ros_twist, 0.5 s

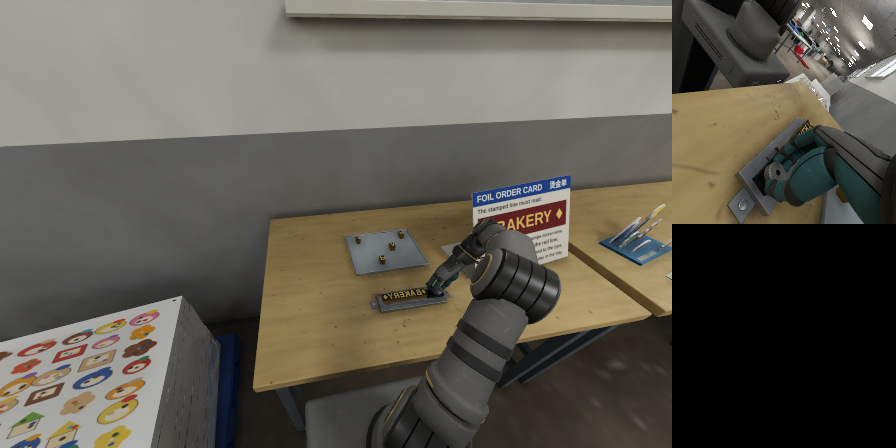R 370 -239 41, 0 0 -100, -14 99 0, 19, tips 13 23 104, 20 55 105, 5 54 105. Base. Camera 24 142 625, 76 -14 -63, -18 -98 0

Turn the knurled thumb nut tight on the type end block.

twist: {linear: {x: -0.001, y: -0.002, z: 0.000}, angular: {x: 0.00, y: 0.00, z: -2.01}}
gripper: {position: 0.003}
thumb: {thumb_x: 0.003, thumb_y: 0.014, thumb_z: -0.008}
index: {index_x: -0.001, index_y: -0.009, index_z: -0.004}
middle: {middle_x: -0.001, middle_y: -0.009, middle_z: -0.005}
cmd_vel: {linear: {x: 0.000, y: 0.000}, angular: {z: 0.000}}
